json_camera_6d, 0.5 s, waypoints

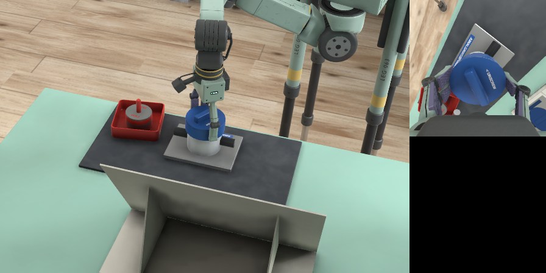R 3 -32 1644, -4 77 64, 31 62 -72, 95. Camera 1114, 4 -77 -64
{"arm": {"position": [0.003, -0.032, 1.644], "rotation": [0.950, -0.166, 0.264, 0.309, 0.620, -0.722], "gripper": 0.095}}

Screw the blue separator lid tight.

{"arm": {"position": [0.001, -0.031, 1.642], "rotation": [0.781, 0.426, -0.456, -0.622, 0.474, -0.623], "gripper": 0.085}}
